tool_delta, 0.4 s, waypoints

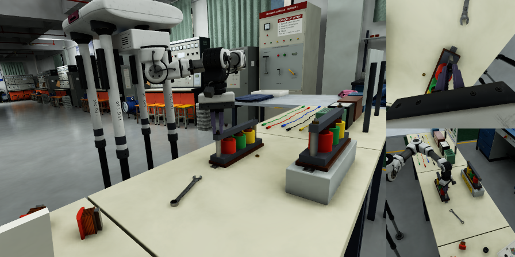R 68 189 703, 0 100 0, -99 0 10, 11. Base. Camera 312, -2 25 97, 100 7 0

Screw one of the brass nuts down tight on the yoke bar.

R499501500500500514515 B500500500
